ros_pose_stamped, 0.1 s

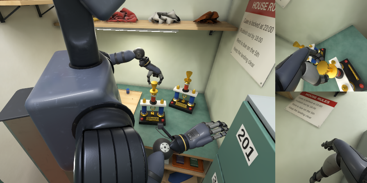R 469 -83 1138, 84 -2 -54, 54 -2 84, 96, tips 15 -12 123, 21 106 124, 4 106 125, -13 107 122, -28 104 102. L 423 404 1123, 0 0 -100, -95 31 0, 46, tips 16 -16 125, 24 -77 125, 6 -77 125, -10 -41 61, -22 -40 55. Base. Camera 78 -360 1602, 24 80 -55, 96 -29 -1
right_pose: {position: {x: 0.4686, y: -0.0828, z: 1.1378}, orientation: {x: 0.628, y: 0.611, z: 0.336, w: 0.345}}
right_gripper: {position: 0.0960}
right_thumb: {thumb_x: 0.0150, thumb_y: -0.0121, thumb_z: 0.1230}
right_index: {index_x: 0.0211, index_y: 0.1057, index_z: 0.1242}
right_middle: {middle_x: 0.0039, middle_y: 0.1064, middle_z: 0.1253}
right_ring: {ring_x: -0.0125, ring_y: 0.1067, ring_z: 0.1216}
right_little: {little_x: -0.0282, little_y: 0.1044, little_z: 0.1022}
left_pose: {position: {x: 0.4226, y: 0.4043, z: 1.1233}, orientation: {x: 0.587, y: -0.809, z: 0.000, w: 0.001}}
left_gripper: {position: 0.0461}
left_thumb: {thumb_x: 0.0156, thumb_y: -0.0159, thumb_z: 0.1246}
left_index: {index_x: 0.0241, index_y: -0.0770, index_z: 0.1251}
left_middle: {middle_x: 0.0065, middle_y: -0.0769, middle_z: 0.1253}
left_ring: {ring_x: -0.0103, ring_y: -0.0406, ring_z: 0.0609}
left_little: {little_x: -0.0217, little_y: -0.0403, little_z: 0.0552}
base: {forward: 0.0000, left: 0.0000, turn_left: 0.000}

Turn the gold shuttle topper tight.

right_pose: {position: {x: 0.4685, y: -0.0830, z: 1.1376}, orientation: {x: 0.628, y: 0.611, z: 0.336, w: 0.345}}
right_thumb: {thumb_x: 0.0149, thumb_y: -0.0120, thumb_z: 0.1231}
right_index: {index_x: 0.0211, index_y: 0.1056, index_z: 0.1243}
right_middle: {middle_x: 0.0039, middle_y: 0.1063, middle_z: 0.1253}
right_ring: {ring_x: -0.0126, ring_y: 0.1067, ring_z: 0.1216}
right_little: {little_x: -0.0282, little_y: 0.1043, little_z: 0.1022}
left_pose: {position: {x: 0.4227, y: 0.4035, z: 1.1231}, orientation: {x: 0.746, y: -0.666, z: 0.000, w: 0.001}}
left_gripper: {position: 0.0465}
left_thumb: {thumb_x: 0.0148, thumb_y: -0.0161, thumb_z: 0.1246}
left_index: {index_x: 0.0242, index_y: -0.0772, index_z: 0.1251}
left_middle: {middle_x: 0.0065, middle_y: -0.0779, middle_z: 0.1253}
left_ring: {ring_x: -0.0103, ring_y: -0.0406, ring_z: 0.0629}
left_little: {little_x: -0.0209, little_y: -0.0390, little_z: 0.0589}
base: {forward: -0.0001, left: 0.0000, turn_left: 0.000}
